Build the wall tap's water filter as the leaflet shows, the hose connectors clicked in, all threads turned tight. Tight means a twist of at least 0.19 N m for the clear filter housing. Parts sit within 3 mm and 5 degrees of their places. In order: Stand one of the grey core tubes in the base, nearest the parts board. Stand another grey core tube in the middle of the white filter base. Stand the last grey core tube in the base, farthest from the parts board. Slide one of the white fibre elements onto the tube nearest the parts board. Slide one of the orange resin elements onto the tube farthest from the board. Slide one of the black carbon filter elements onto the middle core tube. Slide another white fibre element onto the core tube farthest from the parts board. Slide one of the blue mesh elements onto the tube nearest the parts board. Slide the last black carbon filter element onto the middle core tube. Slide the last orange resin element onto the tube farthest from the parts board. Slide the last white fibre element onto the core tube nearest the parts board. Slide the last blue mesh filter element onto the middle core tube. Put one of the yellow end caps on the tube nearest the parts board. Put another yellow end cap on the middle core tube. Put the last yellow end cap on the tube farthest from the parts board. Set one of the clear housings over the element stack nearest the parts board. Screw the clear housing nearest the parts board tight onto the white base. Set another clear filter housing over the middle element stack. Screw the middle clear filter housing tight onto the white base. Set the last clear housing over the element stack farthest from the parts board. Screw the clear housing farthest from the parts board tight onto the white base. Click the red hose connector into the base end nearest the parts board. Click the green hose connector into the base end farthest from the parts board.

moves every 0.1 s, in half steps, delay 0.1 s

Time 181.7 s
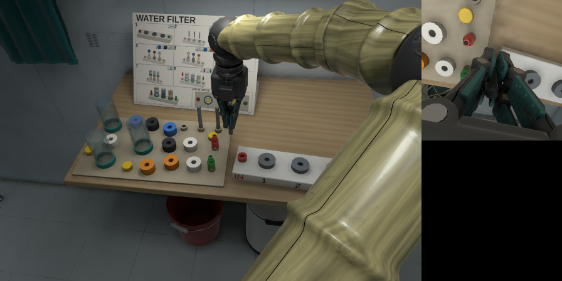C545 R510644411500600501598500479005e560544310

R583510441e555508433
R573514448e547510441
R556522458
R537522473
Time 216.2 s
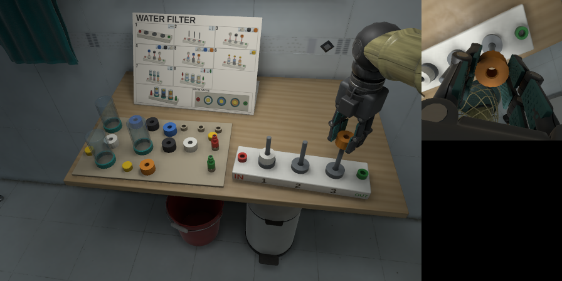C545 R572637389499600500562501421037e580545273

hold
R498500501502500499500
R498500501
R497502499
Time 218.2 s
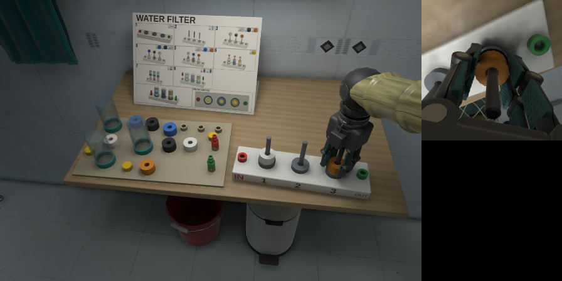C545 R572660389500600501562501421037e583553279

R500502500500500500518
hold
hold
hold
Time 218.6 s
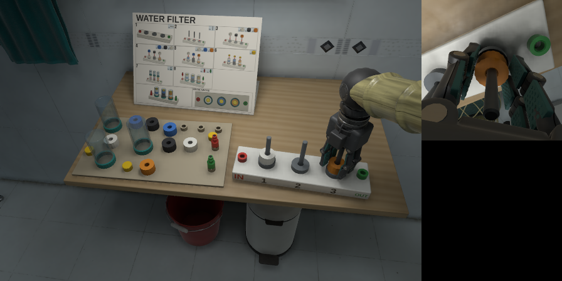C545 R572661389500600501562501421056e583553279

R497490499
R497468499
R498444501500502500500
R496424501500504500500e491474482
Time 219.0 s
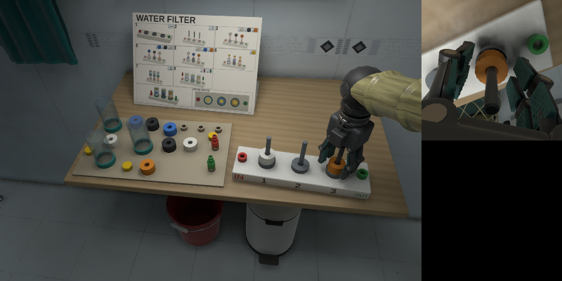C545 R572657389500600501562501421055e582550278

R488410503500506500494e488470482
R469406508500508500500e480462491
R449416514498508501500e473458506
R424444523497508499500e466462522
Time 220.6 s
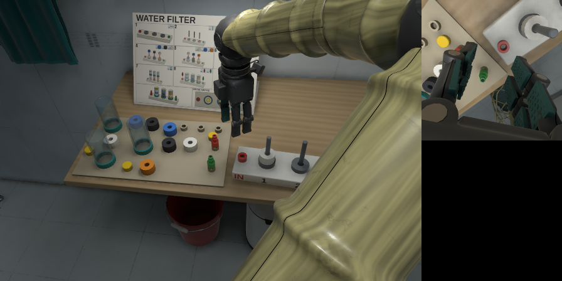C545 R505639407501600501539500408049e548529307

R400514527501510502500e437496553
R400516527500510500500e434498553
R400518527500510500500e432502554
R403526527501508502500e434506553
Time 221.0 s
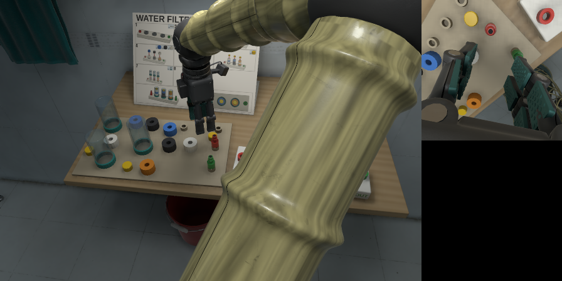C545 R480644414501600500531500405049e530528323

R409536526501508502500e437512553
R423552521501508502500e441522553
R442564517500508500500e452528548
R468564509e471528536
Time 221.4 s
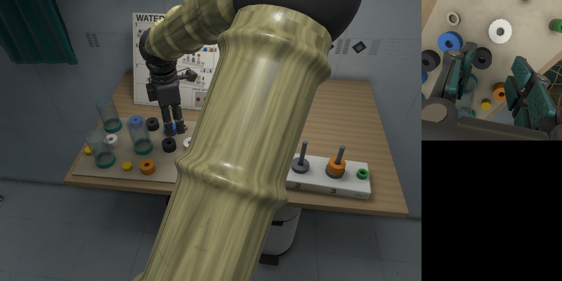C545 R463651419500600500526500403049e519531331

R488548503503502501500e486520523
R497526499503502501500
hold
hold
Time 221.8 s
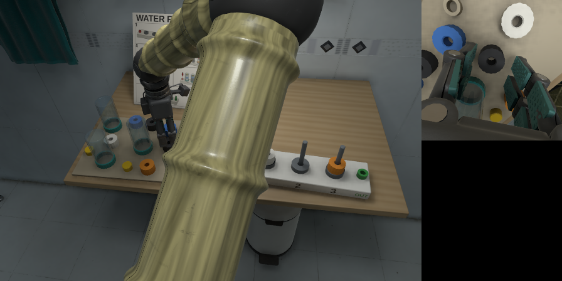C545 R459662420501600501523501403049e514535337

hold
hold
R499516498
R497532499
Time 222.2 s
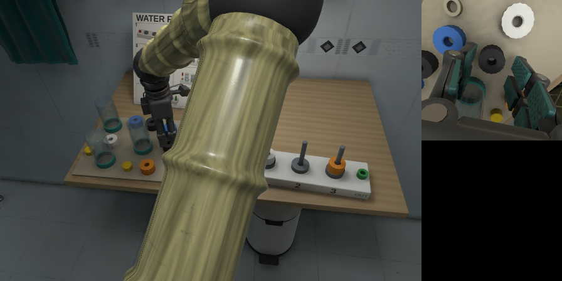C545 R459662420500600501523501403049e514536338

R498536501498500501500
R500532500
R499524498
R499514498
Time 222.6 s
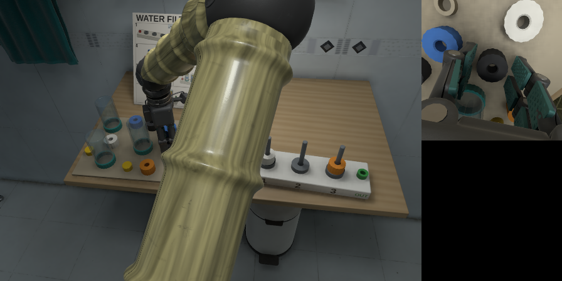C545 R459670420500600500523500403049e513539341

R498506501
hold
hold
R500500500500500500486
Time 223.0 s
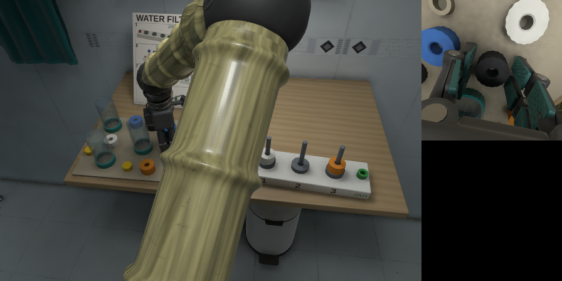C545 R459671420500600501523501403049e513539341

hold
hold
hold
R500496500
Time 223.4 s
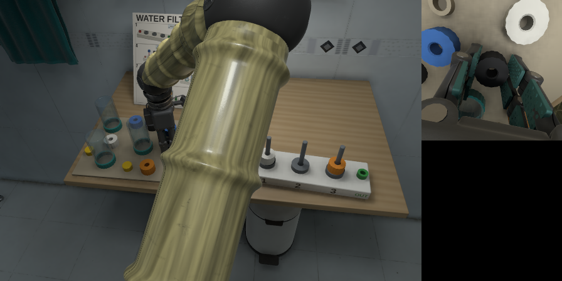C545 R459671420500600500523501403037e513539341

R502476499e510490489
R505452497500498500500e516480477
R519432492500494500500e528470465
R537424488500492500500e540466455
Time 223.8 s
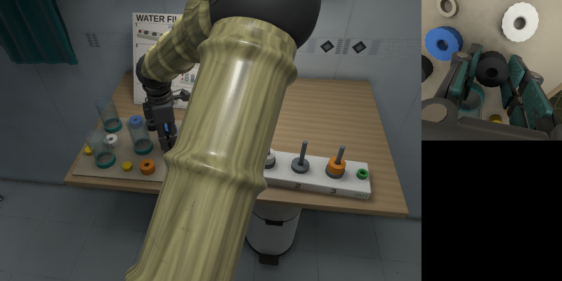C545 R461662419500600501525501403037e516535337

R558428483500490500500e554470448
R574440478500488500500e564478444
R586454475500488500500e568484444
R594466472500488500500e569492445
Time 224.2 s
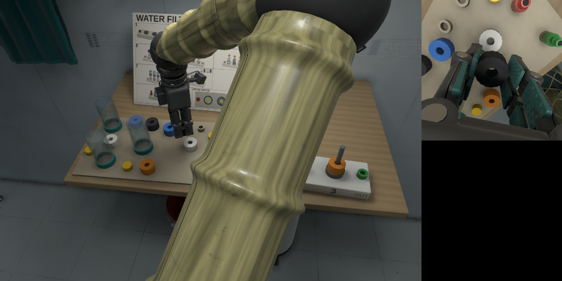C545 R476648415500600501533501406037e530530324

R595474474500488500500e567496445
R596476471499488498500e567502445
R596476471499488498500e564504444
R594474472500488500500e561504444
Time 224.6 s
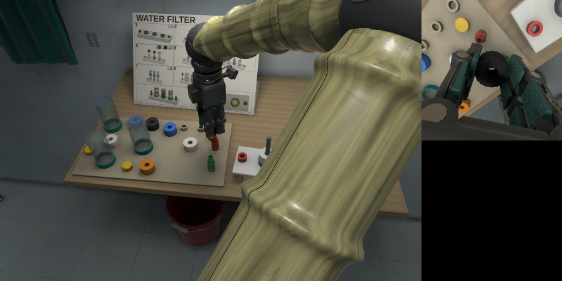C545 R498643409500600501542501409037e545530311

R594476472500488500500e558506443
R597478473499488498500e556510442
R594476472499488498500e551512443
R594474472499488498500e550512441
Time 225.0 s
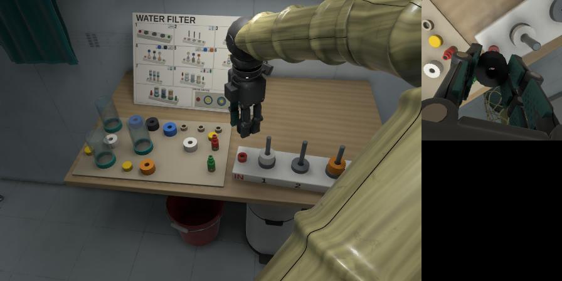C545 R519637403500600501550501413037e558532298

R594476472499488498500e547512443
R596480471500488500500e545516444
R592486473500488500500e543520448
R585498476499490498500e538522459
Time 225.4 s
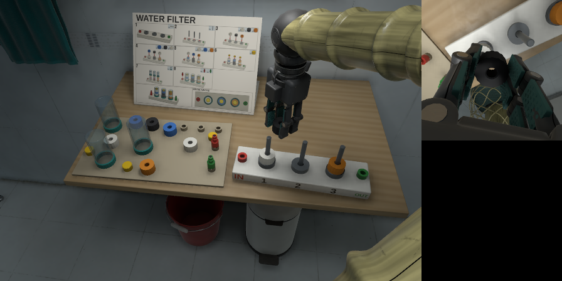C545 R541633396499600501558502419037e569536285

R562514481499492498500
R537526490499494498500
R517520496
hold
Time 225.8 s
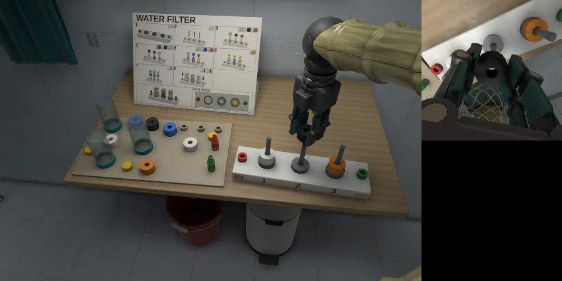C545 R550636394500600501562501421037e573539282

hold
hold
R497508499
R497518499
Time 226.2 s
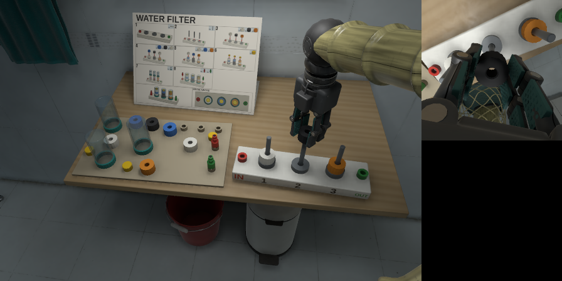C545 R551637394500600501562501421037e573539282

R499524498
R499530498e507516507
R498546501
R498562501
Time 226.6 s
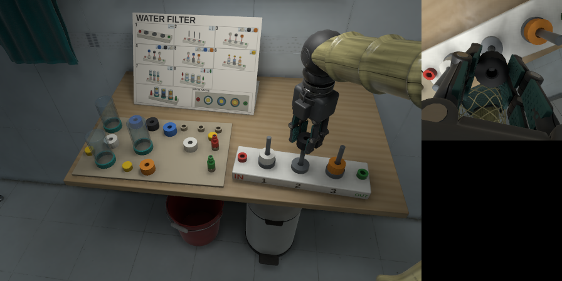C545 R551645394500600501562500421037e574542284

R497570499e509526521
R499566498
R500550500
R500532500
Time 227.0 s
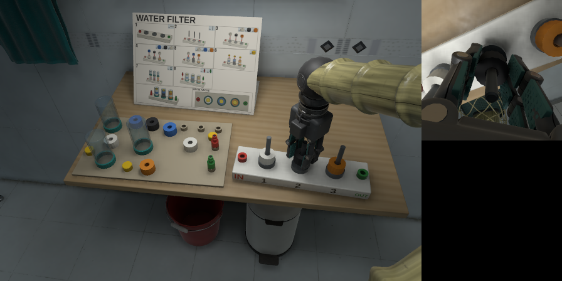C545 R551659394500600500562500421037e575547289

R497514499
hold
hold
R500500500
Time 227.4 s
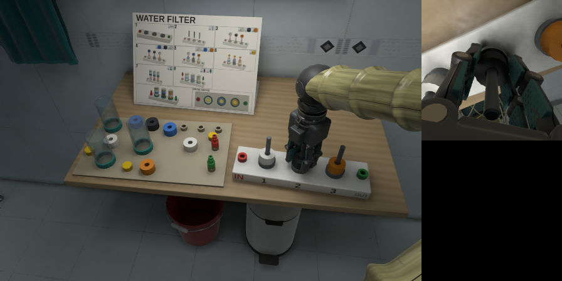C545 R550661393500600501562500421037e575547289

hold
R500500500500500500520
hold
hold
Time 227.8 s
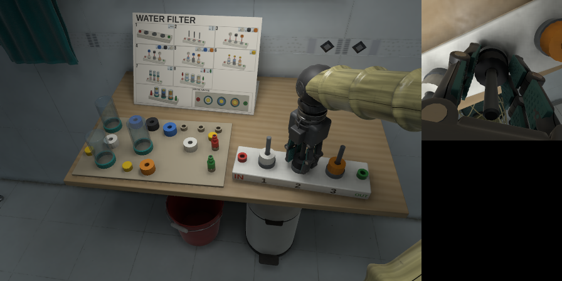C545 R551661393500600501562500421058e575547289

hold
R498494501
R498476501
R498452501e501486483
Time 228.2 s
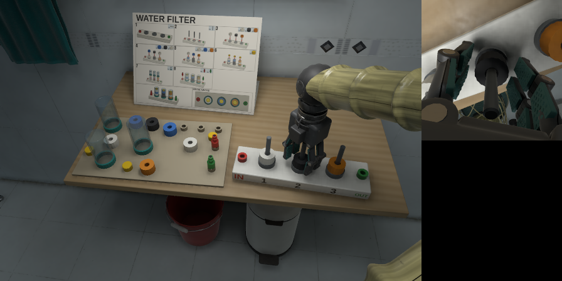C545 R551659394500600501562500421057e575546288

R497430499e499480477
R493416500e492472477
R477410508e481466486
R458418516e474464500
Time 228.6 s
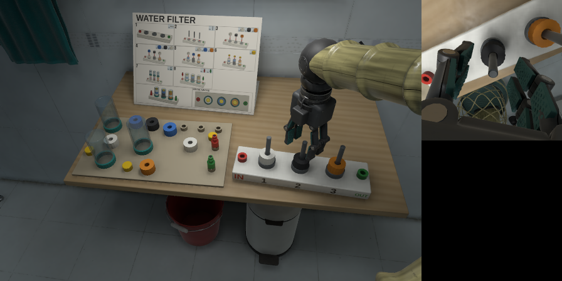C545 R548642394500600501562501421057e573541284

R433444525e465468523
R413472531e460474541
R406500532e457482554
R408516534e457488559
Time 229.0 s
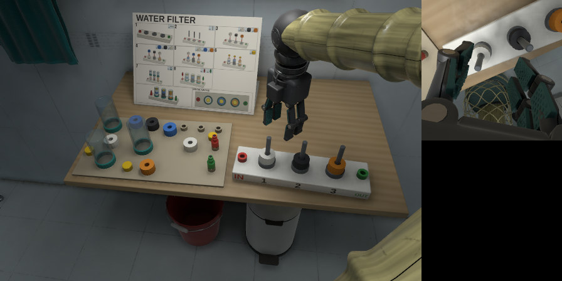C545 R531634400500600500562500421057e565535292

R408526534e457494562
R406528532e455496563
R406526532e454498561
R406526532e451500560
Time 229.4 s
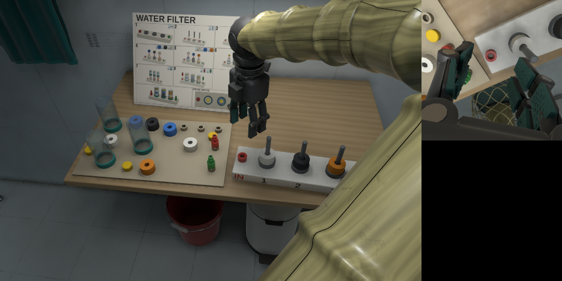C545 R510640407500600500562500421057e554533306

R408526534e448504560
R409526533e446504559
R411532532e446508559
R411536532e446512559
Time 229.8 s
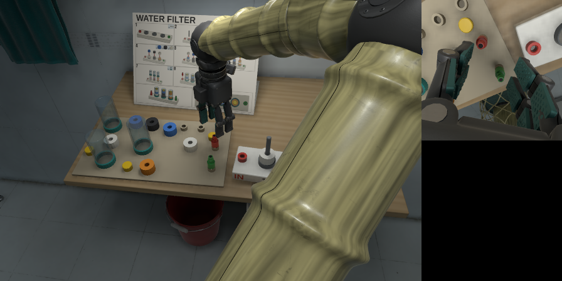C545 R490647415500600500562500421057e541534320

R422548527e452520558
R436554523e459524551
R458556513e471524540
R478548507e484522527
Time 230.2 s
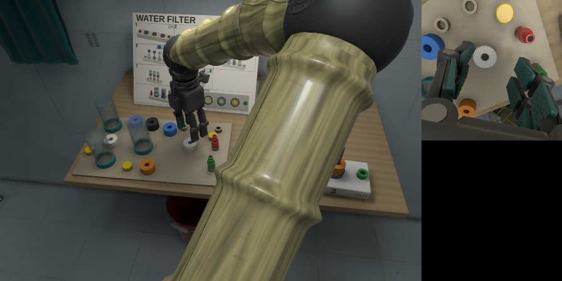C545 R476658419500600500562500421057e532539331

R492528503e496512512
Re499504503
hold
hold
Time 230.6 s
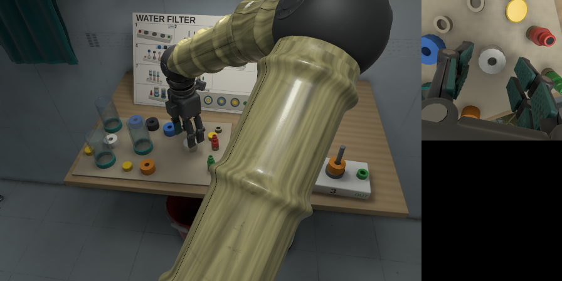C545 R475662420500600501562500421057e531541333

R499516498
R499532498
R499538498e500516512
R500532500e502516511
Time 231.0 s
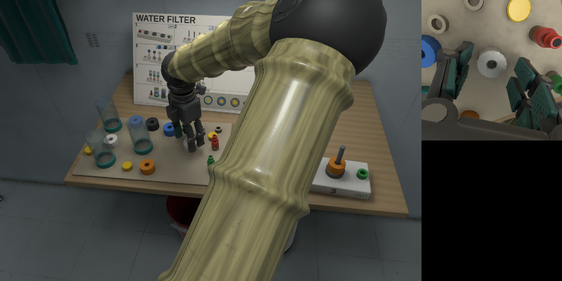C545 R475668419500600501562500421057e530543335

R502522499e500510507
R499514498e501506504
hold
hold
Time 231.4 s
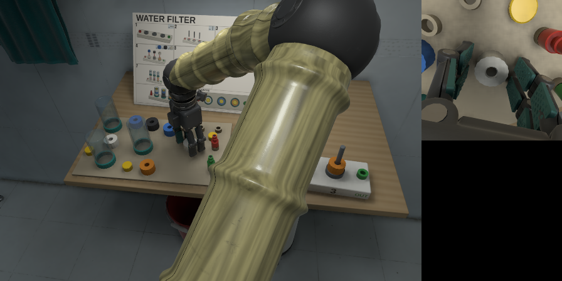C545 R475671419500600501562500421057e530545336

hold
R500500500502500499479
hold
R500500500500500500500
hold
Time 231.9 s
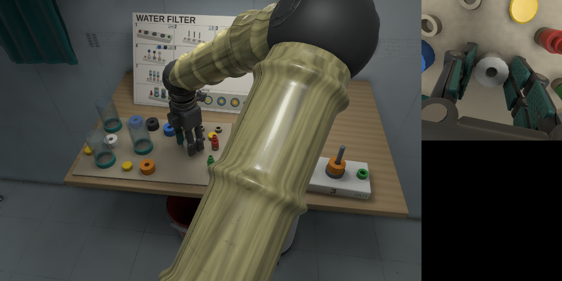C545 R475671419500600501562501421038e530545336

R500486500
R502464499
R511440495e516476473
R527424490e528470458
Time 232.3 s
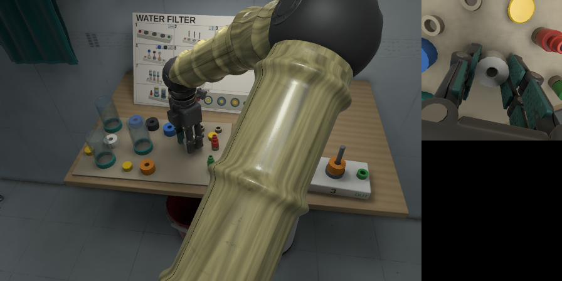C545 R475666419500600501562501421038e532541333

R546424487e536468448
R565432479e545472444
R579442475e553478439
R589454471e557486437
